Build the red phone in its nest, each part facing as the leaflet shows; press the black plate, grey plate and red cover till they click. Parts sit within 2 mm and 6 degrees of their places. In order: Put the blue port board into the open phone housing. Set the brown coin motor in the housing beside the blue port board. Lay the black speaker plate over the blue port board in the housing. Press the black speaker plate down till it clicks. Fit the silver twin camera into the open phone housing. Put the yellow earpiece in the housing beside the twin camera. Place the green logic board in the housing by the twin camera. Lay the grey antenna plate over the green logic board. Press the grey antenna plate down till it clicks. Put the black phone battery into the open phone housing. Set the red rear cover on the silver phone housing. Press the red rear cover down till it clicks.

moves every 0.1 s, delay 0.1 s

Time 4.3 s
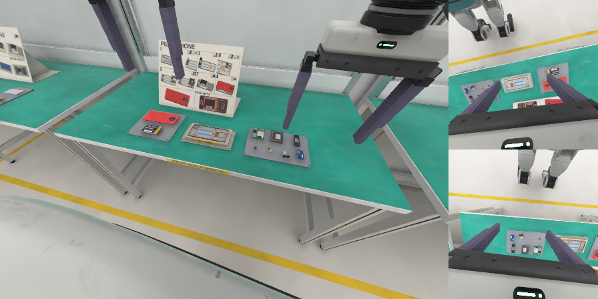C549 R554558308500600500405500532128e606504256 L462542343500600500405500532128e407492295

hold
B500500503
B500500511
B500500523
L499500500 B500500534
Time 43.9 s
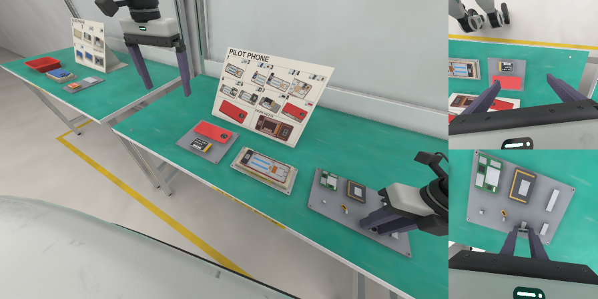C549 R603616276500600500593500463029e636531210 L459564364500600500405500532128e413501305

R500497500
R500495500499500500500
R500495498494500502500e498492511
R499496497489500504500
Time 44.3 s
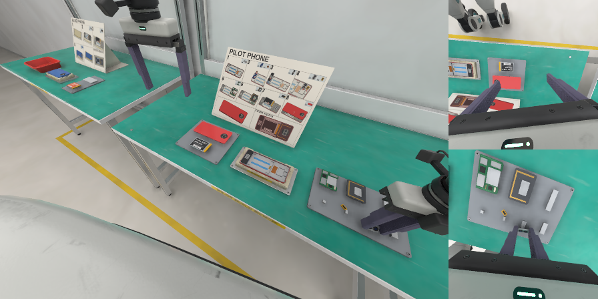C549 R603615276499600496593499463029e635530212 L459564364500600500405500532128e413501305

R498497497486500505500
R498499496485500506500
R499499496486500506500
R499500496487500505500
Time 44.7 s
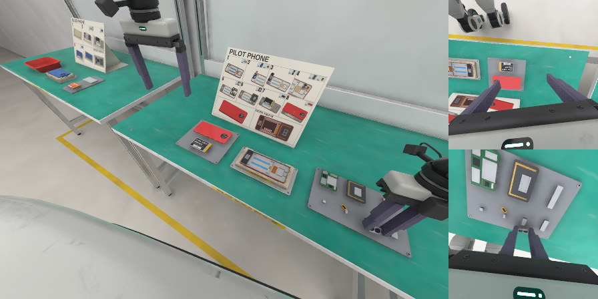C549 R603614274492597477593499463029e634528220 L459564364500600500405500532128e413501305

R499504498492500503500
R499508499
R500507499
R501504500500500500513
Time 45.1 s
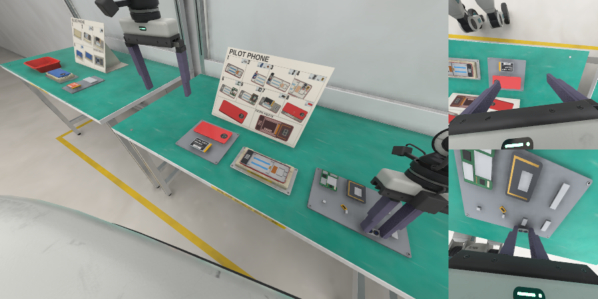C549 R602616273488594468593500463029e633529227 L459564364500600500405500532128e413501305

hold
R500501500
hold
R500500500
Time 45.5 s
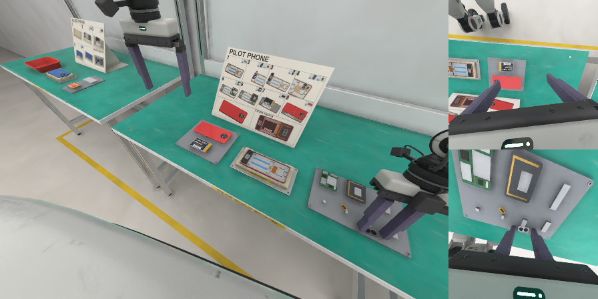C549 R603617273488594468593500463042e633529227 L459564364500600500405500532128e413501305

R500496500
R500493500501500499500
R500493500506500497500
R500495501512500496500
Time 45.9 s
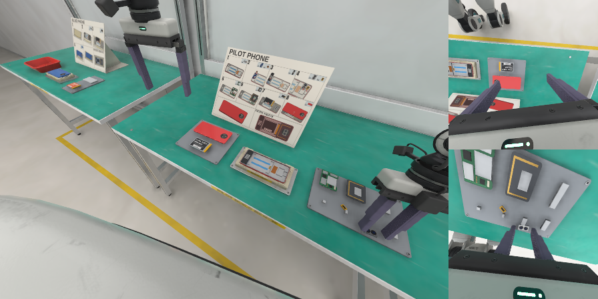C549 R603615273489595470593499463042e633528226 L459564364500600500405500532128e413501305

R500497501514500495500
R500497501514500494500
R500496501514500495500
R500496501513500495500
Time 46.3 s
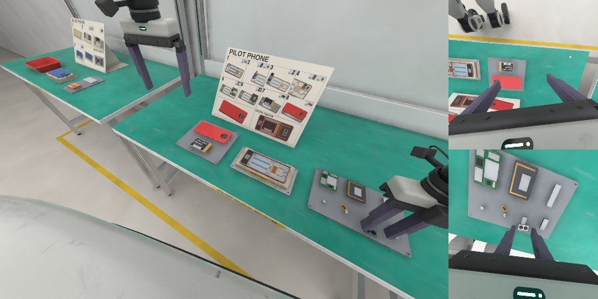C549 R603613274498600493593499463042e635530212 L459564364500600500405500532128e413501305

R501497501508500497500
hold
hold
hold
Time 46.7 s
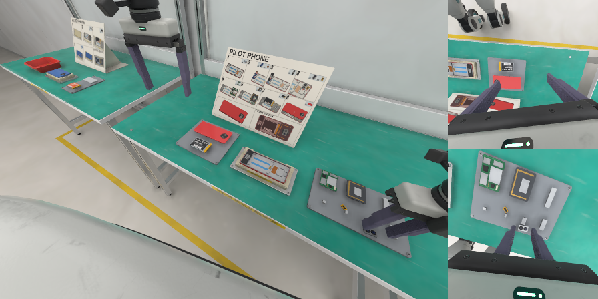C549 R603612274501600500593500463042e636531208 L459564364500600500405500532128e413501305

R499506499500503500500
R499512499500505500500
R500511499499504501500
R500506500
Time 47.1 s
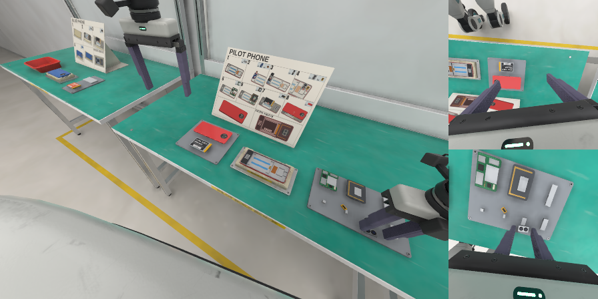C549 R603616274500600500591500459042e636531209 L459564364500600500405500532128e413501305

R500504500500500500500e500498501
R500504500e500498501
R500503500
R500502500
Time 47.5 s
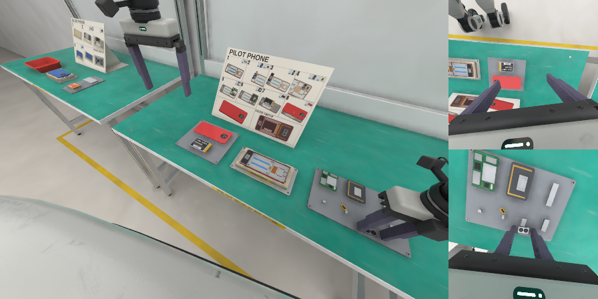C549 R603617274500600500591500459042e636531209 L459564364500600500405500532128e413501305

R500501500
hold
R500500500500500500485
hold
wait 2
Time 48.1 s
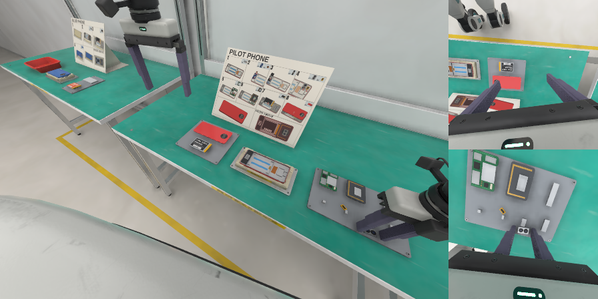C549 R603618274500600500591500459042e636531209 L459564364500600500405500532128e413501305

hold
hold
hold
R500496500
R500491500
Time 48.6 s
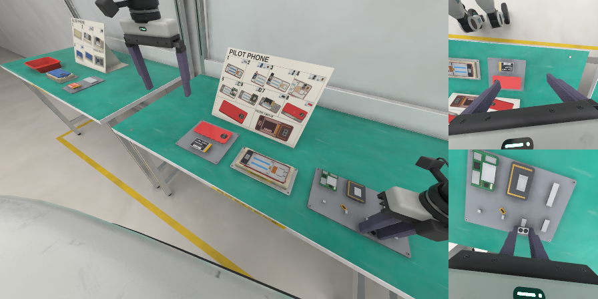C549 R603617274500600500591500459029e636531209 L459564364500600500405500532128e413501305

R500484500
R500481500
R500487500
hold
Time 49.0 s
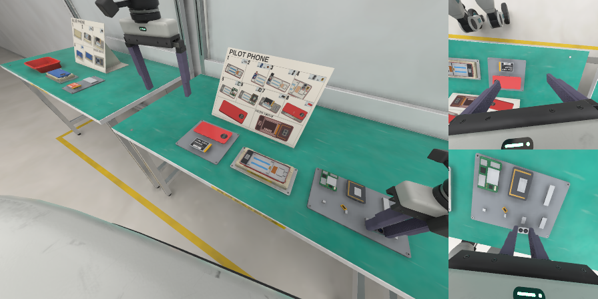C549 R603611274500600500591500459029e636530208 L459564364500600500405500532128e413501305

hold
hold
R496498503500495500500
R491495508500489500500
R485494513500485500500
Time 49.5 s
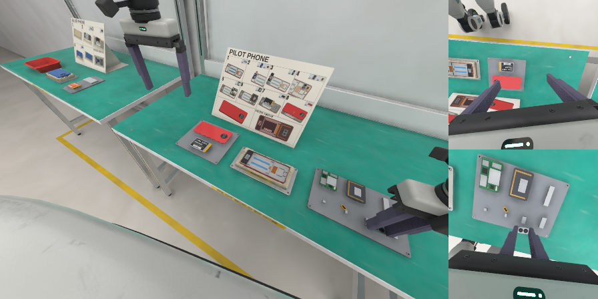C549 R602610274500600500592500461029e635530208 L459564364500600500405500532128e413501305

R481494517500482500500
R476495521500481500500
R474496523500481500500
R473496524500481501500
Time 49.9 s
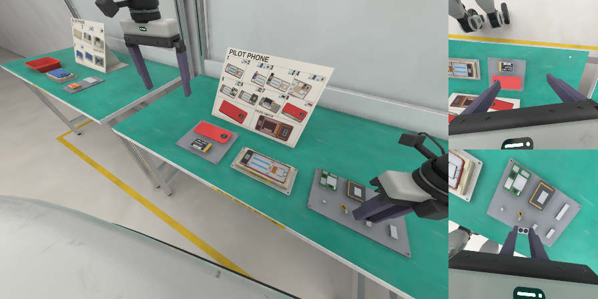C549 R592607283500600499600499490029e633525224 L459564364500600500405500532128e413501305

R472496524501481501500
R472497524501481500500e485491534
R473498524500481500500e483492534
R473499525500481500500e482495533
